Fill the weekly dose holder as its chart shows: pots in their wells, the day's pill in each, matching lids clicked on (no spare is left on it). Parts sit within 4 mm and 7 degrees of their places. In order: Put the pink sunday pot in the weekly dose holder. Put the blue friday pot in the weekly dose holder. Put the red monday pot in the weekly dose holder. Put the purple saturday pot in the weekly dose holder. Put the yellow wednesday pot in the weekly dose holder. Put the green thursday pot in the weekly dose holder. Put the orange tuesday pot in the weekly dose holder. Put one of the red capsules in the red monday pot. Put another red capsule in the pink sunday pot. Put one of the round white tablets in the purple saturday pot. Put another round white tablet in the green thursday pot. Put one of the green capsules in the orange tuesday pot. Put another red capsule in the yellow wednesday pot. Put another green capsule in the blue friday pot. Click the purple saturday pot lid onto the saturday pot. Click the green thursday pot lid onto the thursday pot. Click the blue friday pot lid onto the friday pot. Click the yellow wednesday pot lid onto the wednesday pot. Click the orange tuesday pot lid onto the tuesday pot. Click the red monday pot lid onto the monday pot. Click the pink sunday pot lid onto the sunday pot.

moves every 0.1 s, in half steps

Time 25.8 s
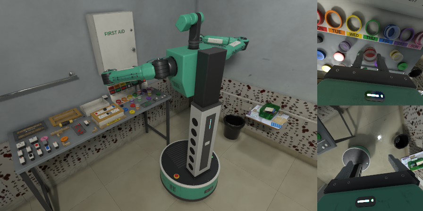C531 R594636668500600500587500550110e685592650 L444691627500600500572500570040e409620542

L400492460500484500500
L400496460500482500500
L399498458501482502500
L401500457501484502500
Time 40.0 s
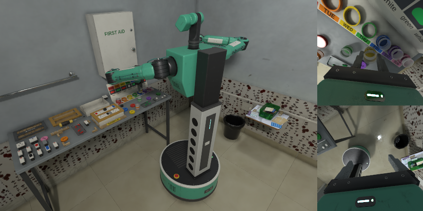C531 R594636668500600500587500550110e685592650 L447694638500600500534500594040e413623553

L403500467
L406502469
L416508473
L431514478
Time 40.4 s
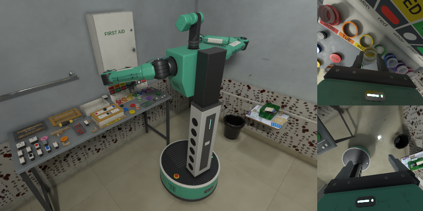C531 R594636668500600500587500550110e685592650 L427695632500600500534500594040e409621542

L460512486
L486506493
hold
L502500499
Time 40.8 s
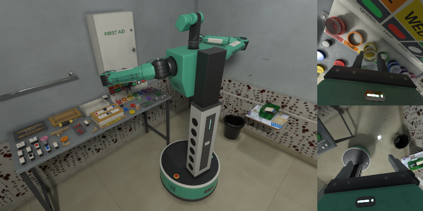C531 R594636668500600500587500550110e685592650 L422697630500600500534500594040e408621540

hold
hold
L501508497
L501518497
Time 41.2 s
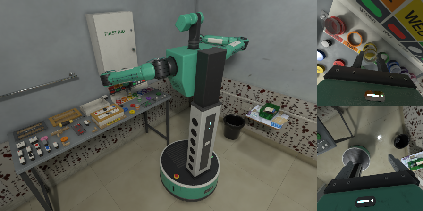C531 R594636668500600500587500550110e685592650 L422698630500600500534500594040e409621540

L501520497
L502518499
L502518499
L501518497
